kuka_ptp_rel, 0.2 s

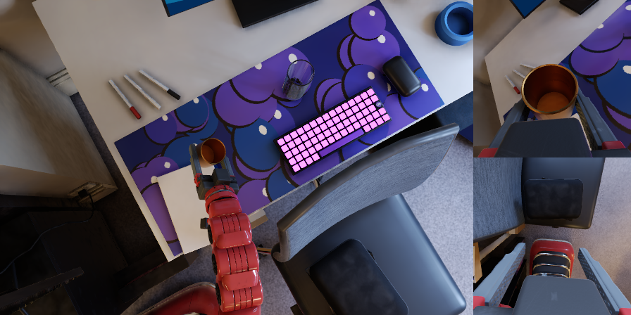R joints 30 37 -33 5 22 -39 46, 593 44 1019, 0 0 -100, 0 -100 0, 80. L joints 39 6 -29 29 -80 -23 -15, 486 559 879, 16 78 -60, 79 -47 -40, 58. Torso joints 622. Camera 487 407 1887, 5 10 -99, 87 -49 -1

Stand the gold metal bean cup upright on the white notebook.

L: PTP_REL {A1 -2.80, A2 -0.48, A3 0.38, A4 0.63, A5 -2.14, A6 -0.39, A7 8.94}
L: GRIP(48.0)
